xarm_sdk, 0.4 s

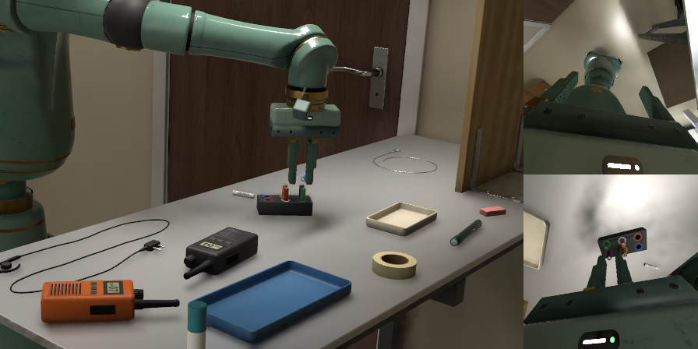R 584 -487 61, 0 1 -100, -100 0 0, 17. L 347 -37 293, 0 0 -100, 0 -100 0, 110. Camera 363 -1884 473, 11 95 -28, 99 -10 5
right.set_servo_cartesian([584.2, -487.2, 61.0, 179.9, 0.4, -89.7])
right.set_gripper_position(135)
left.set_servo_cartesian([347.1, -37.2, 293.0, -180.0, 0.1, 0.1])
left.set_gripper_position(850)

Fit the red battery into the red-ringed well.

right.set_servo_cartesian([560.6, -503.8, 66.4, 180.3, 0.2, -89.2])
left.set_servo_cartesian([346.6, -37.4, 293.0, -180.0, 0.0, 0.0])
